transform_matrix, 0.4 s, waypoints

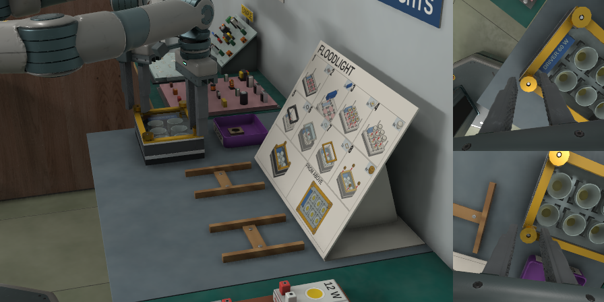R 663 113 77, 0 0 -100, -66 75 0, 35. L 478 204 78, 0 0 -100, 97 -26 0, 36. Base. Camera 1112 -1188 657, -26 87 -42, 96 27 -2
right matrix: -0.754 -0.657 0.001 0.663 -0.657 0.754 -0.002 0.113 0.001 -0.002 -1.000 0.077; gripper: 0.035
left matrix: 0.258 0.966 0.003 0.478 0.966 -0.258 -0.004 0.204 -0.003 0.004 -1.000 0.078; gripper: 0.036
base: 0.000 0.000 0.000

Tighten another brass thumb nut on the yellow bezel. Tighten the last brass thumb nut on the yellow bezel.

right matrix: -0.738 -0.674 0.001 0.663 -0.674 0.738 -0.004 0.113 0.002 -0.004 -1.000 0.077; gripper: 0.000
left matrix: 0.234 0.972 0.003 0.478 0.972 -0.234 -0.005 0.204 -0.004 0.004 -1.000 0.078; gripper: 0.000
